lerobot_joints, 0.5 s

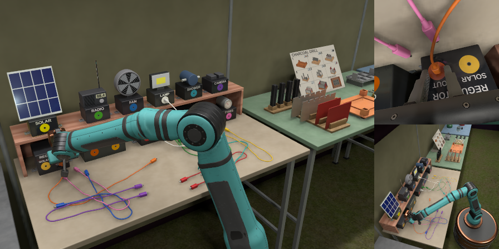R joints -52 15 97 -46 37 68, 666 614 53, 70 19 -69, -25 97 0, 28. Base. Camera -638 445 819, 86 -25 -45, -28 -96 -1
{"j1.pos": -51.9, "j2.pos": 15.4, "j3.pos": 97.3, "j4.pos": -46.2, "j5.pos": 36.9, "j6.pos": 67.6, "grip.pos": 26, "forward.pos": 0.0, "left.pos": 0.0, "turn_left.pos": 0.0}

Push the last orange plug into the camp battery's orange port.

{"j1.pos": -52.7, "j2.pos": 13.5, "j3.pos": 98.4, "j4.pos": -45.9, "j5.pos": 38.2, "j6.pos": 67.8, "grip.pos": 26, "forward.pos": -0.3, "left.pos": -0.1, "turn_left.pos": 0.0}
